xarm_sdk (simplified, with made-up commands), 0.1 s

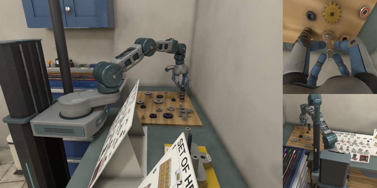R 608 499 914, 15 13 -98, 49 85 19, 34, tips 0 -26 157, 27 0 157, 0 27 158, -27 0 157. Base. Camera 447 -700 1292, -10 93 -36, 99 11 0
arm.set_servo_cartesian([608.3, 499.4, 914.2, 169.3, 3.6, 149.2])
arm.set_gripper_position(182)
arm.move_thumb(0.0, -26.5, 157.1)
arm.move_index(26.7, 0.0, 157.4)
arm.move_middle(0.0, 26.9, 157.7)
arm.move_ring(-26.6, 0.0, 157.1)
base.move(0.0, 0.0, 0.0)

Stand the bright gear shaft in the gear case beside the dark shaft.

arm.set_servo_cartesian([608.3, 499.0, 912.0, 169.3, 3.5, 149.2])
arm.set_gripper_position(183)
arm.move_thumb(0.0, -26.9, 157.1)
arm.move_index(27.4, 0.0, 157.5)
arm.move_middle(0.0, 27.1, 157.7)
arm.move_ring(-26.8, 0.0, 157.1)
